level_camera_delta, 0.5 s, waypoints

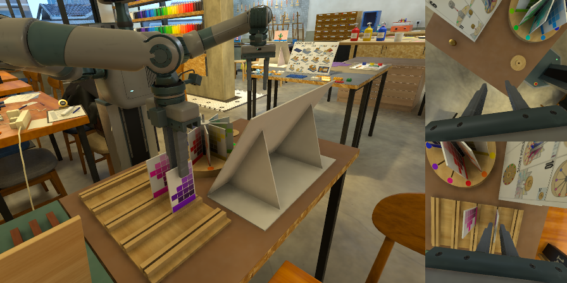R -96 301 493, 0 100 0, 71 0 -71, 21. L 173 241 1018, 0 100 0, -100 0 0, 52. Base. Camera 431, -2 43 90, 100 6 0

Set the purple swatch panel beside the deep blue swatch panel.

R500505500500500500479 L500500500 B500500500
